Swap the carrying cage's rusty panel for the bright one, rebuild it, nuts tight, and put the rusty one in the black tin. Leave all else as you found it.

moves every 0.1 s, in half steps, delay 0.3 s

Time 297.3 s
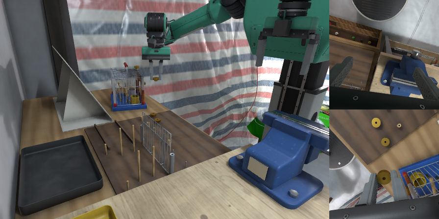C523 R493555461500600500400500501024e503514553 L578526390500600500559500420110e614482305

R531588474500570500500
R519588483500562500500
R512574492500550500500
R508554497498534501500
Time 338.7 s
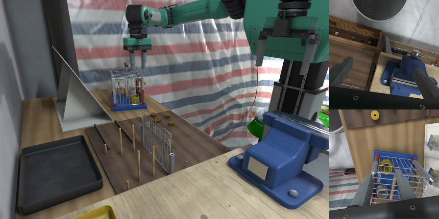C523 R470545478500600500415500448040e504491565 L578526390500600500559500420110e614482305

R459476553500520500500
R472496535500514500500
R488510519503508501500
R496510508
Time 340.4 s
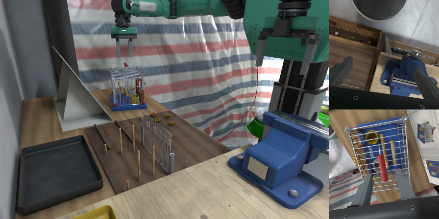C523 R453537498499600501404500473040e510481572 L578526390500600500559500420110e614482305

R504544501
R505546502499500498500
R505544502
R504536501498500501500
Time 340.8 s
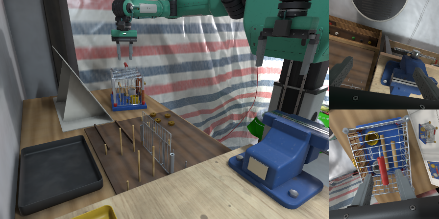C523 R453541498499600500404500473040e510481572 L578526390500600500559500420110e614482305

R504520499
hold
hold
hold
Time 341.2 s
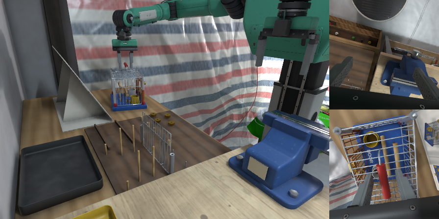C523 R454551499500600500404500473040e510482572 L578526390500600500559500420110e614482305

R503496501500500500468
hold
hold
R504498499
hold
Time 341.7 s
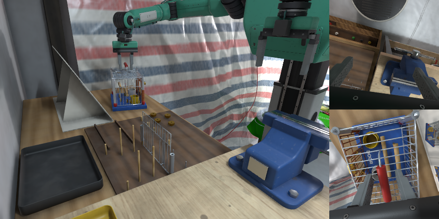C523 R454552499500600499404500473039e510482572 L578526390500600500559500420110e614482305

hold
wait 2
R504470499
R504442499
R506430494
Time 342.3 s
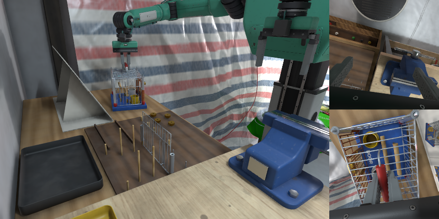C523 R454552499500600499404500473013e510482572 L578526390500600500559500420110e614482305

R507438485500498500500
R513452459500496500500
R520466431500494500500
R527484414502490499500
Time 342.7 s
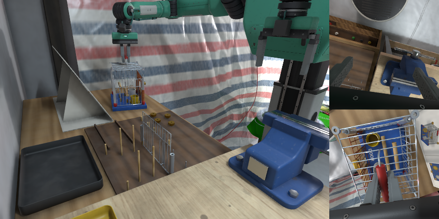C523 R454541498500600499404500473013e511480573 L578526390500600500559500420110e614482305

R532494404501490502500
R534498399501490502500
R534500399500488500500
R533502401500488500500
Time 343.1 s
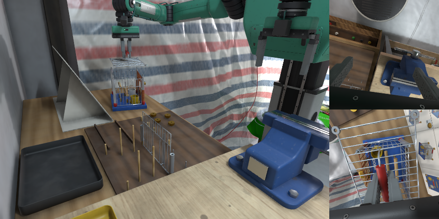C523 R458535482500600500405500468013e504489565 L578526390500600500559500420110e614482305

R533504401498490501500e459536415
R531504400498490501500e460516417
R529502401500490500500e460500417
R526506400500490500500e464502409
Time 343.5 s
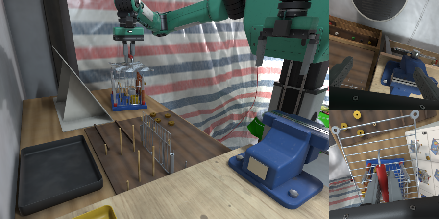C523 R465536460500600500408500460013e495502548 L578526390500600500559500420110e614482305

R520512402498490501500e472512408
R509518410498492501500
R495522419498492501500
R479532435
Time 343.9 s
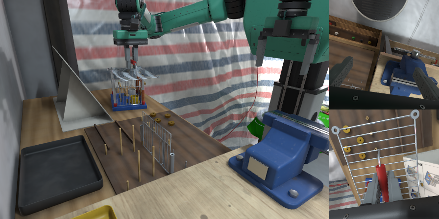C523 R470538438500600500412500453013e486504530 L578526390500600500559500420110e614482305

R463540449
R452546460
R450550467
R455554474
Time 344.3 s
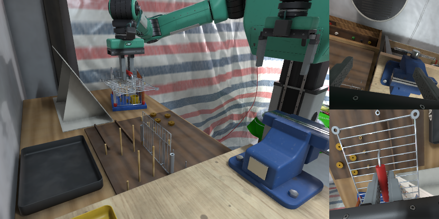C523 R467545422501600500414500449013e483507513 L578526390500600500559500420110e614482305

R463558479
R472564487
R485562493
R494556500
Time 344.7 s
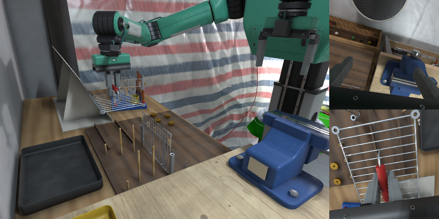C523 R457556414501600500414500449013e483511504 L578526390500600500559500420110e614482305

R501546502
R503526501
hold
hold
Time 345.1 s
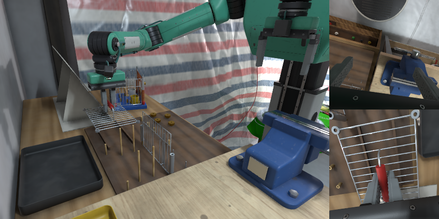C523 R454570413500600499414500449013e485515501 L578526390500600500559500420110e614482305

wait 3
R501498502
hold
hold
R503496501
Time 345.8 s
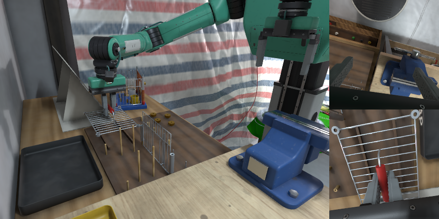C523 R454572413500600499414500449013e485516501 L578526390500600500559500420110e614482305

hold
R503500501
R503514501
R503528503
R504536505
R506536504
R505528502502500499500
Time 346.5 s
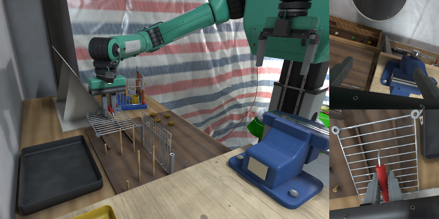C523 R454574413500600499414500449013e486517501 L578526390500600500559500420110e614482305

R503518501
R503512501
R503510501
hold
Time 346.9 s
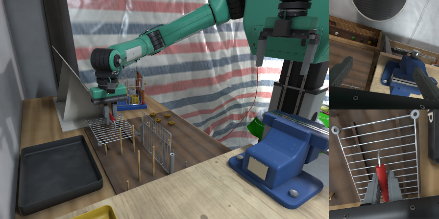C523 R454582414501600500414501449013e487520501 L578526390500600500559500420110e614482305

R503500501
hold
hold
R503500501500500500519
